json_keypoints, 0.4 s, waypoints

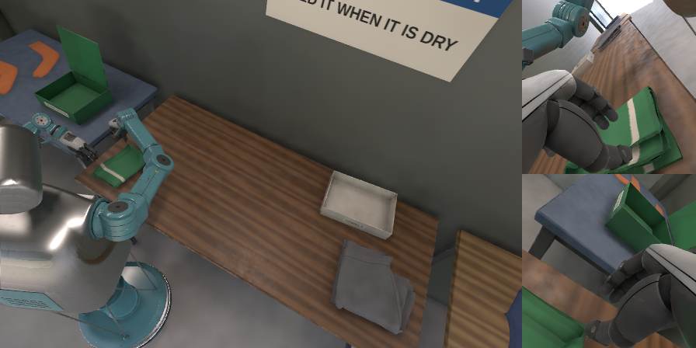R 612 29 95, 2 3 -100, 56 83 4, 36, tips 15 21 124, 21 72 125, 4 73 125. L 471 121 91, -8 -33 -94, 21 92 -34, 34, tips 15 -22 124, 21 -71 125, 4 -71 125. Base. Camera -272 -606 1166, 58 -4 -81, 7 -99 10
{"right": {"points": [609.5, 25.6, 214.6, 596.6, 5.7, 93.6, 628.1, 52.5, 95.7], "thumb": [14.9, 21.0, 124.2], "index": [20.8, 72.3, 125.4], "middle": [4.0, 72.6, 125.5]}, "left": {"points": [480.5, 160.5, 203.7, 477.2, 145.3, 81.7, 465.7, 96.1, 100.0], "thumb": [15.0, -22.5, 124.5], "index": [21.0, -71.2, 125.1], "middle": [4.1, -71.3, 125.3]}, "base": [0.0, 0.0, 0.000]}

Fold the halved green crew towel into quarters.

{"right": {"points": [569.1, 2.4, 172.7, 556.1, -21.1, 51.9, 585.2, 31.4, 53.5], "thumb": [14.9, 19.3, 124.2], "index": [20.8, 74.8, 125.4], "middle": [4.0, 74.3, 125.5]}, "left": {"points": [451.5, 86.3, 172.9, 465.4, 114.1, 53.3, 438.7, 61.1, 52.6], "thumb": [15.0, -19.7, 124.5], "index": [21.0, -73.9, 125.1], "middle": [4.1, -74.0, 125.3]}}
